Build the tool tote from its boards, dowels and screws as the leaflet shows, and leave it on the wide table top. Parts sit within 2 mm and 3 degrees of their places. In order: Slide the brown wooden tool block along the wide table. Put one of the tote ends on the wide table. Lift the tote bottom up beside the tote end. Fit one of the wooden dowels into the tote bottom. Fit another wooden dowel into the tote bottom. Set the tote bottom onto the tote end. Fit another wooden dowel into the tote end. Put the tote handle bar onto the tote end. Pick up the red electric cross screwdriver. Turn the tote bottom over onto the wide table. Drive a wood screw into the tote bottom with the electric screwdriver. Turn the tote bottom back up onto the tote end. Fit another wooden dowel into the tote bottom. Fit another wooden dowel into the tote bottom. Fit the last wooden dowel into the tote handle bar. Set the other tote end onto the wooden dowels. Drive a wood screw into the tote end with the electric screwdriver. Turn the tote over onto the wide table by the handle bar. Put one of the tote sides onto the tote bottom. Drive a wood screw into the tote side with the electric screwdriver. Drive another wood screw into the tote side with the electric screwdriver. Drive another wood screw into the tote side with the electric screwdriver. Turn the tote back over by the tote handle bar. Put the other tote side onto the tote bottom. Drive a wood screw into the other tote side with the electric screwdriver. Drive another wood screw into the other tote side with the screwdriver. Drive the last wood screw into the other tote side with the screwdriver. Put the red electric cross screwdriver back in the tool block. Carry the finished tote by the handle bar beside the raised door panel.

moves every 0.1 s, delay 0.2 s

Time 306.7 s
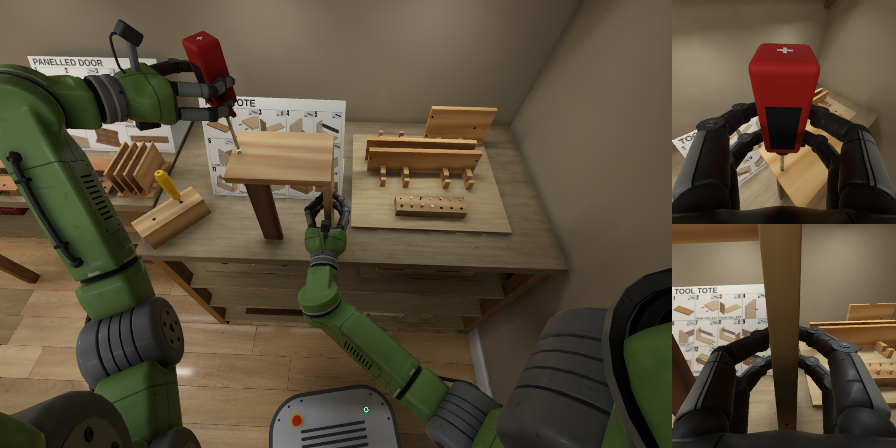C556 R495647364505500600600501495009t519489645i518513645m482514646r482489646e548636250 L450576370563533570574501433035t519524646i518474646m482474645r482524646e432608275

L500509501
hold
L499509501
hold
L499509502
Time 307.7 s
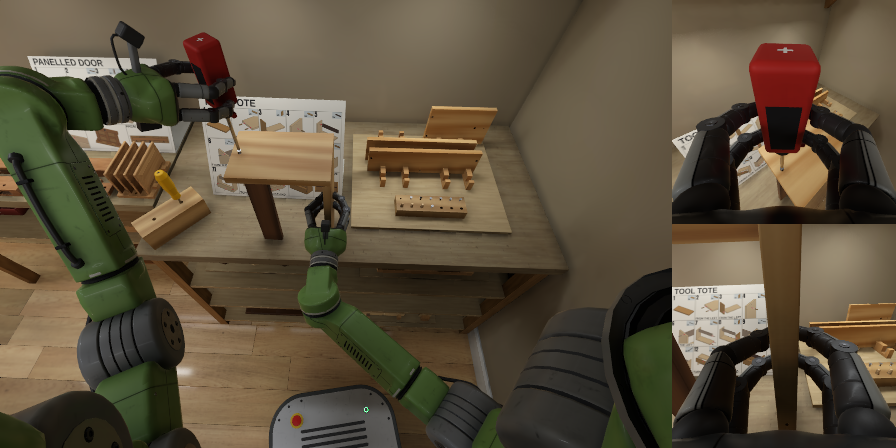C556 R495647364505500600600500495009t519489645i518513645m482514646r482489646e548636250 L450577370563533570574501433035t519524646i518474646m482474645r482524646e432608274

hold
L499510502
hold
L499510501
hold
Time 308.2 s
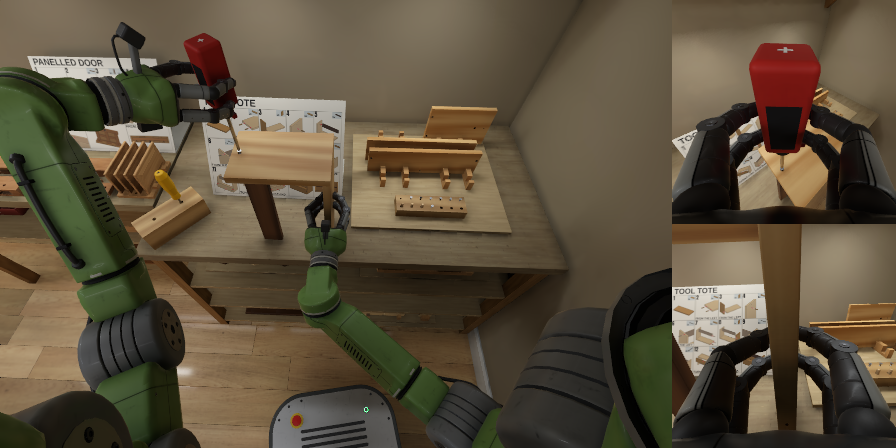C556 R495647364505500600600500495009t519489645i518513645m482514646r482489646e548636250 L450577370563533570574501433035t519524646i518474646m482474645r482524646e433608274

hold
L499510502
hold
L499511502
hold
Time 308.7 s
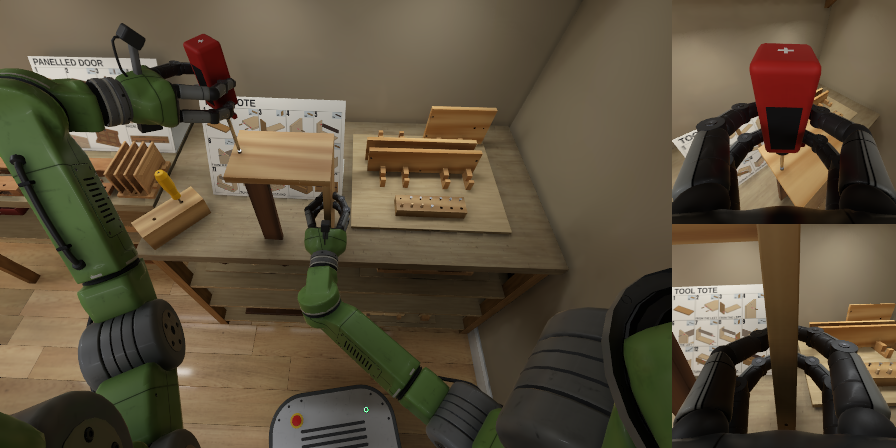C556 R495647364505500600600500495009t519489645i518513645m482514646r482489646e548636250 L450577370563533570574501433035t519524646i518474646m482474645r482524646e433608274

hold
hold
L500511502
hold
L499511502
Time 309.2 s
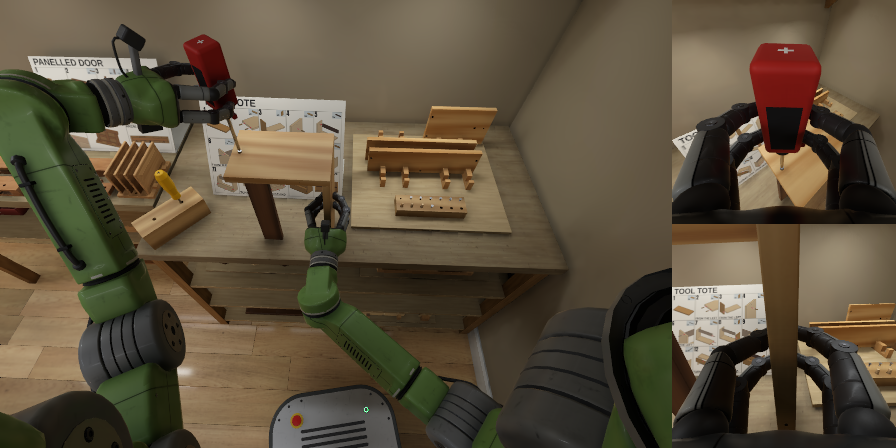C556 R495647364505500600600500495009t519489645i518513645m482514646r482489646e548636250 L450577370563533570574501433035t519524646i518474646m482474645r482524646e433609274

L499511502
hold
L499512502
hold
hold
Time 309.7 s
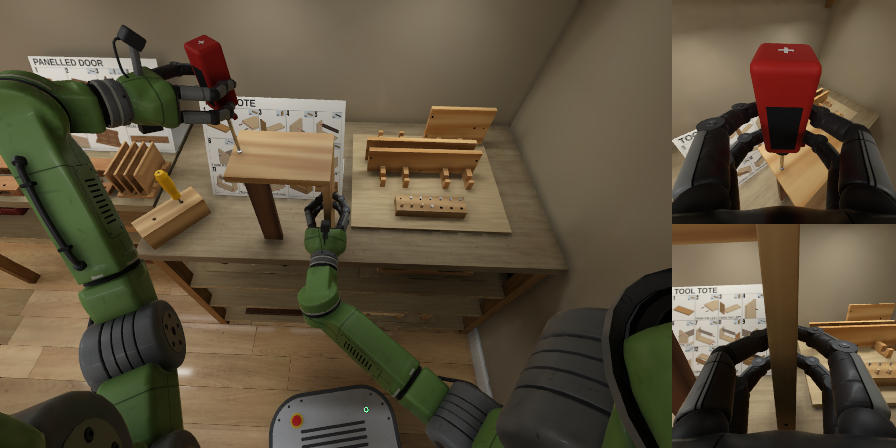C556 R495647364505500600600500495009t519489645i518513645m482514646r482489646e548636250 L450577370563533570574501433035t519524646i518474646m482474645r482525646e433609274

hold
L500512502
hold
L499512502
hold
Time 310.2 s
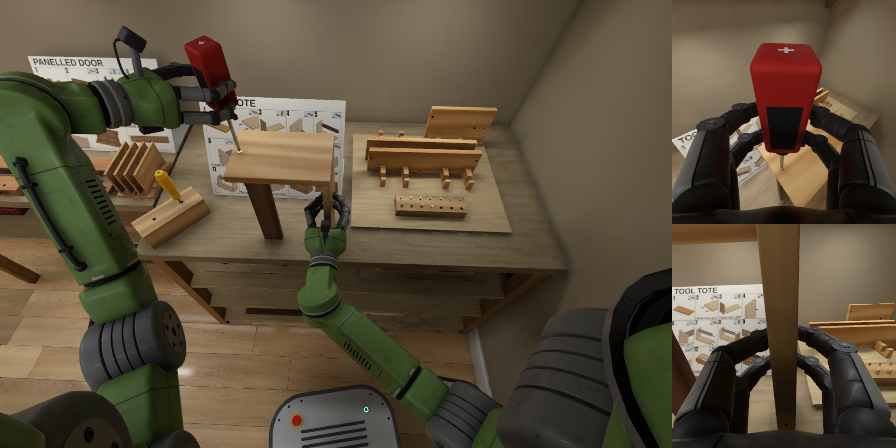C556 R495647364505500600600500495009t519489645i518513645m482514646r482489646e548636250 L450578370563533570574501433035t519525646i518474646m482474645r482525646e433609274

L499512502
hold
L499512502
hold
L499513502
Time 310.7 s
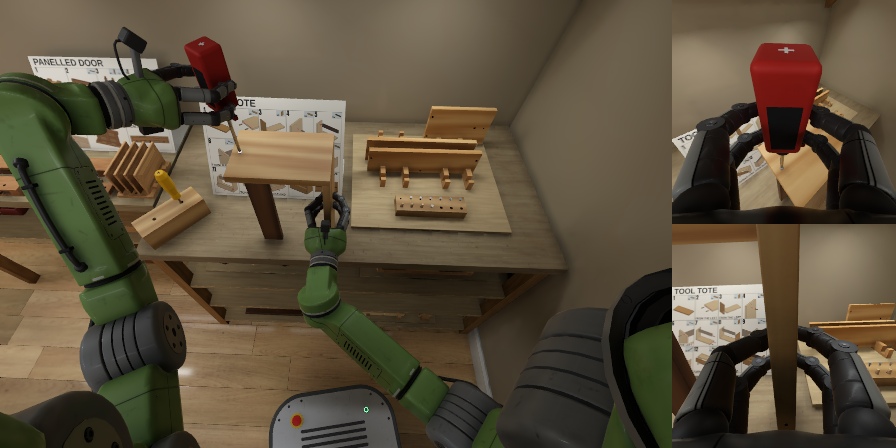C556 R495647364505500600600500495009t519489645i518513645m482514646r482489646e548636250 L450578370563533570574501433035t519524646i518474646m482474645r482525646e433609274

hold
hold
hold
hold
hold
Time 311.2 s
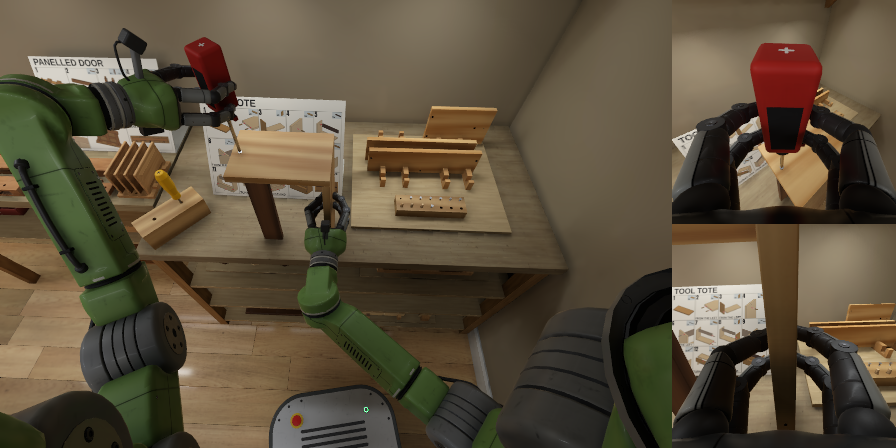C556 R495647364505500600600500495009t519489645i518513645m482514646r482489646e548636250 L450578370563533571574502433034t519525646i518474645m482474645r482525646e433609274

Rt499532479i500453461r500546465
hold
hold
hold
hold
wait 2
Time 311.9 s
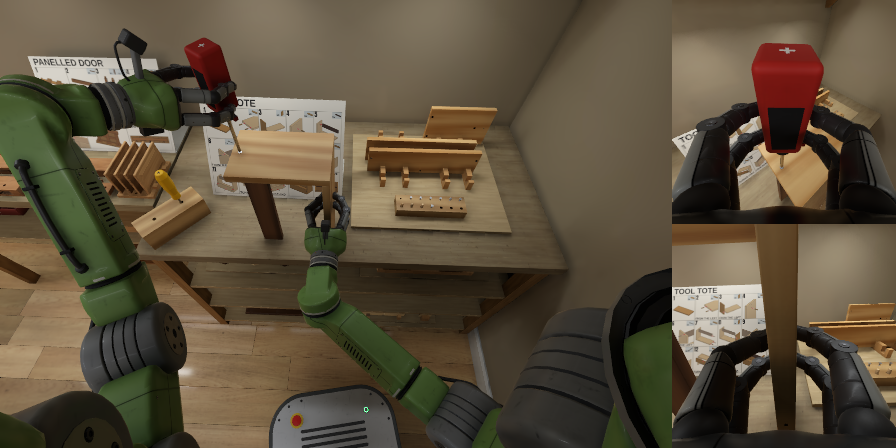C556 R495647364505500600600501495009t518489645i518513645m482514646r482489646e547636250 L450578370563533571575502433034t519525646i518474645m482474645r482525646e433609273

hold
L500513503
hold
hold
hold
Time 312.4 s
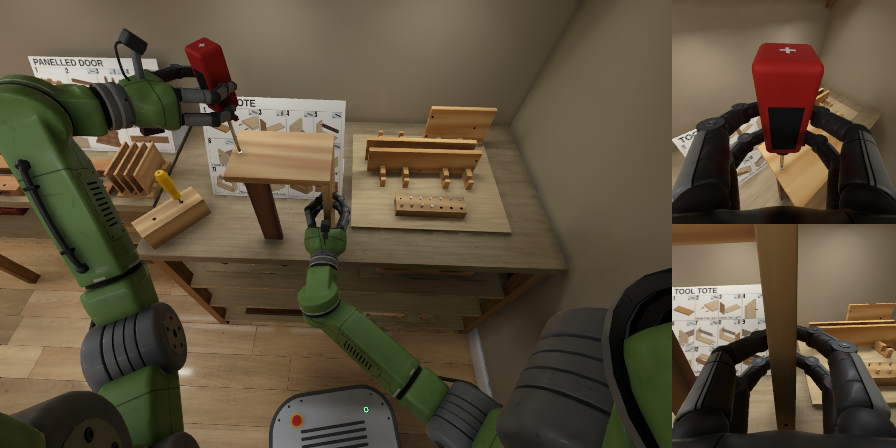C556 R495647364505500600600501495009t518489645i518513645m482514646r482489646e547636250 L450578370563533571575502433034t519525646i518474645m482474645r482525646e433610274

hold
hold
L499504503
L498495502
L496484501498501500500
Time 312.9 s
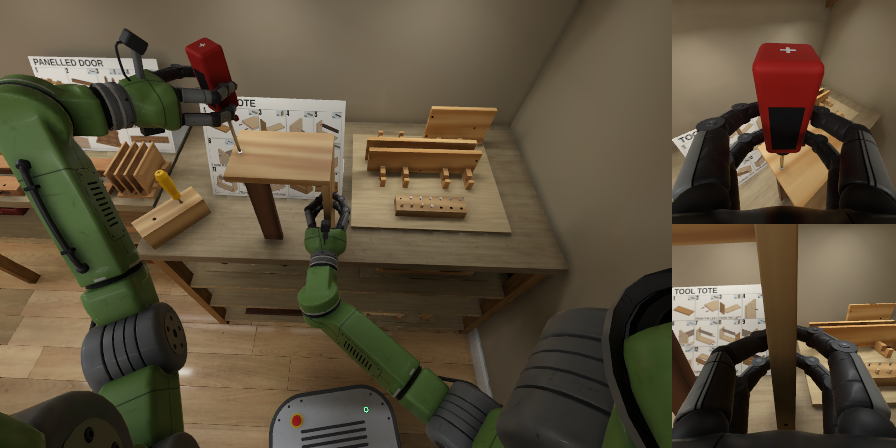C556 R495647364505500600600501495009t518489645i518513645m482514646r482489646e547636250 L450578370562533571575502433034t519525646i518474645m482474645r482525646e433610274

L490477497500499500500
L475486489500495500500
R500498497 L459501482500491500500
R500486498 L451509479500489500500
R499473499 L450509478501489500500
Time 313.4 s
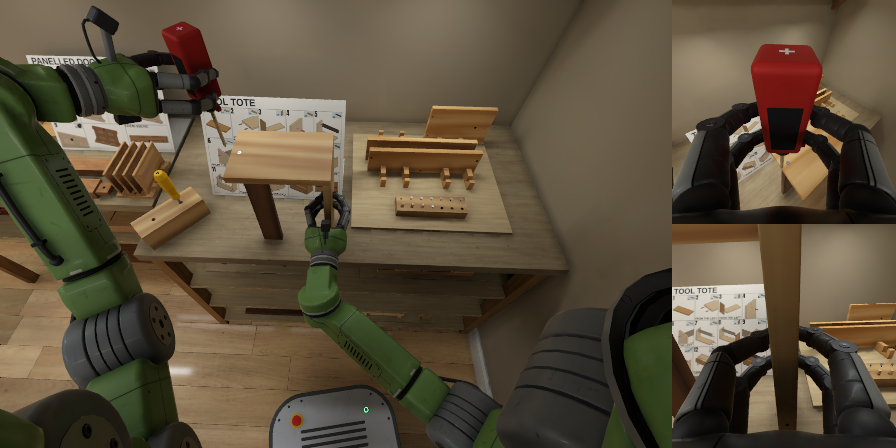C556 R495647363505500600600500495009t518489645i518513645m482514646r482489646e548636249 L442573367559535573577500437034t519525646i518474645m482474645r482525646e430605274

R498470499501500505500e499495500 L452509476500488501500e492512482
R496476498501499511500t502535479i500456463r500544466 L453510473500487501500
R492487497502499520500 L455511471500488500500
R489496496502498528500 L458514469500488500500
R487502496502498532500 L461520469500488501500
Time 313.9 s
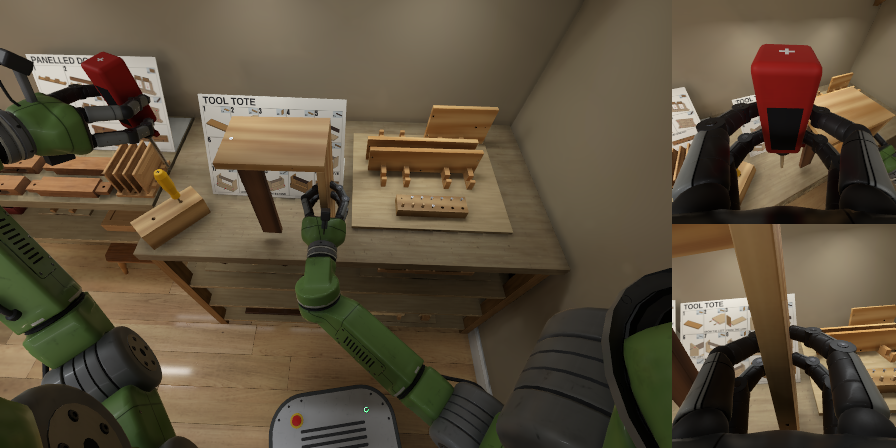C556 R494636363504501600600509496009t518486646i518511645m482514646r482490646e549634248 L415578356542535584589500455034t519525646i518474645m482474645r482525646e426610263

R486503497501498532500 L465525469500488501500
R486504497501498531500 L469531468500489500500
R487503497501498532500 L474533470500491500500
R488503496500498532500 L485522481500494500500
R487503497500498532500 L496507492
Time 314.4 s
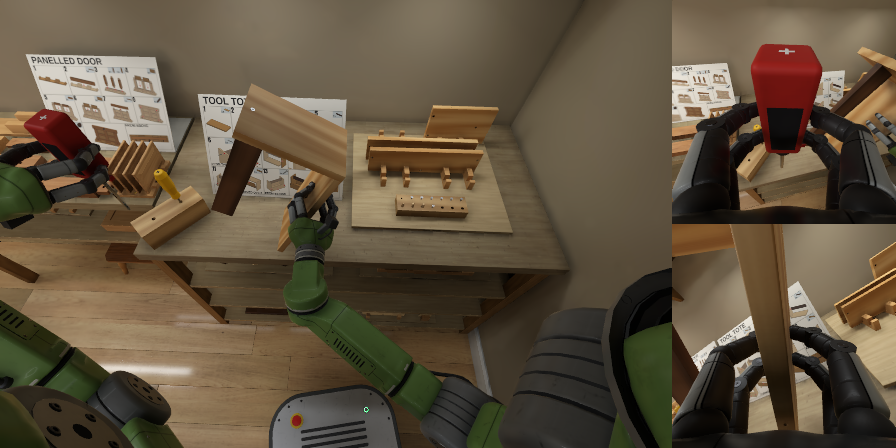C556 R486639362501500600581559500009t518486646i518511645m482514646r482489646e546636251 L395592340524534591597500475034t519525646i518474645m482474645r482525646e429617251

R487504497500498532500
R487504497500498531500
R487503496499498531500
R487503496499498530500
R488503496499498530500t500534478i499455463m499452462r499545465
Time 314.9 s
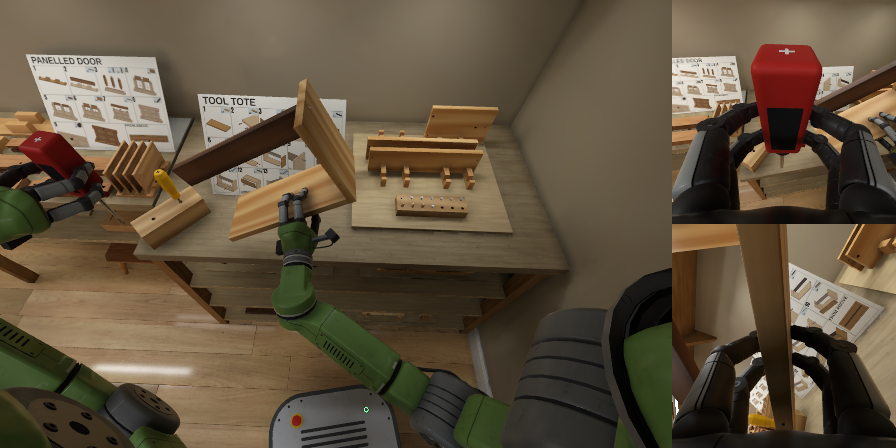C556 R478642361497500600537593501009t519487646i518512645m482514646r482489646e543639253 L392596337521534592598500478034t519525646i518474645m482474645r482525646e432620247

R488503496499498530500
R487503497499498530500
R487504497499498530500
R487503497498497529500
R487503496498497529500t500533479i499454463r499546464
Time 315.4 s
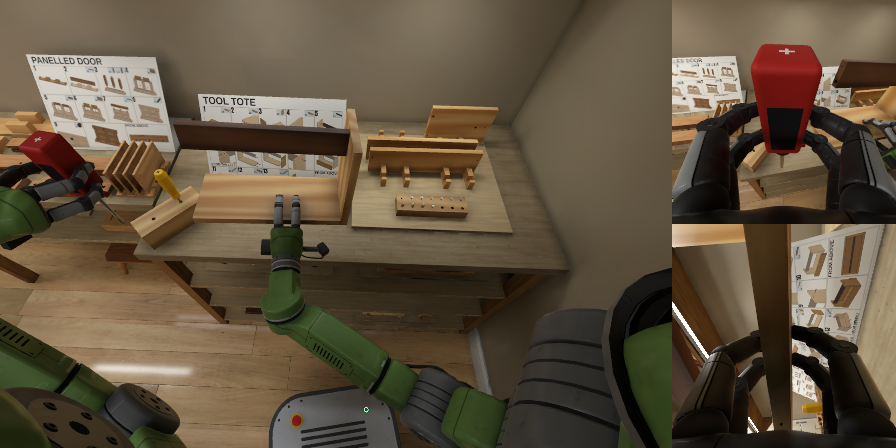C556 R471644360494500600482598499009t519488646i518513645m482513645r482489646e540641255 L392596337521535592598500478034t519525646i518474645m482474645r482525646e432620248

R487503496498498529500
R487504496497498529500
R487503496497498528500
R487503496497498528500
R487503497497498528500
